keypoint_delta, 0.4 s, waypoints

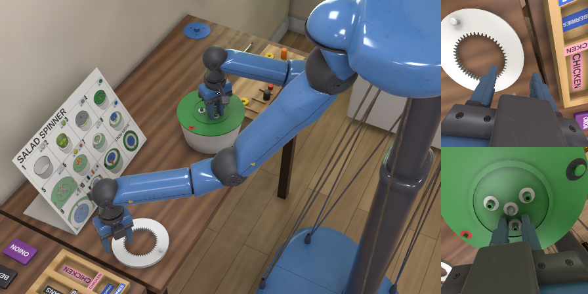R -13 1331 1358, 0 100 0, 86 0 51, 24. L -283 1401 915, 0 100 0, -86 0 -51, 56. Base. Camera 1458, 0 74 67, 100 0 0

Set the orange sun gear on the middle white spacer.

R500486501490500497510500507 L499499500 B500500500
